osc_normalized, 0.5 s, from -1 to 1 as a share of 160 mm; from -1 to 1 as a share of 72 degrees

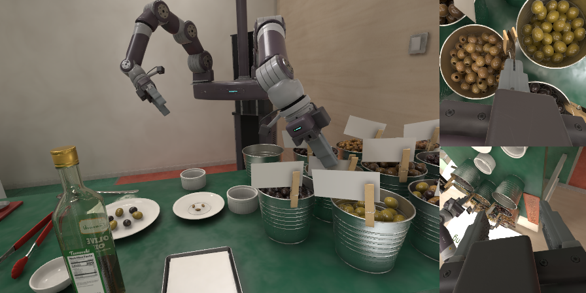R 456 -45 270, -3 73 -68, -61 -55 -57, 72. L 514 568 175, -20 49 -85, 98 9 -18, 1. Camera 1052 690 376, -75 -60 -29, -61 79 -7

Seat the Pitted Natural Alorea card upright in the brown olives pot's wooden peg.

[0.000, 0.000, 0.000, 0.000, 0.000, 0.000, -0.54, -0.011, -0.003, 0.018, -0.007, -0.009, -0.016, 0.99]
